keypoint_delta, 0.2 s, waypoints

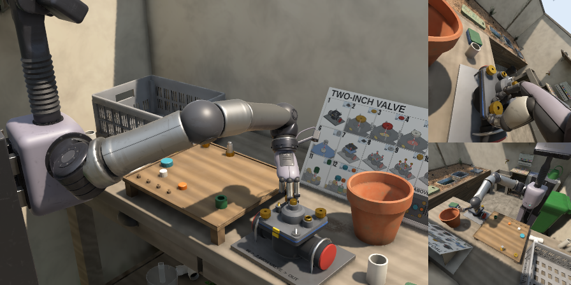R 162 650 1060, 0 100 0, -3 0 -100, 20, tips 9 23 104, 20 54 106, 5 56 105, -8 34 49. Base. Camera 768, -2 42 91, 100 4 0

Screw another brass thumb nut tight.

R499500500500500505501500496t501497500i500503500m500502500r500500501 B500500500
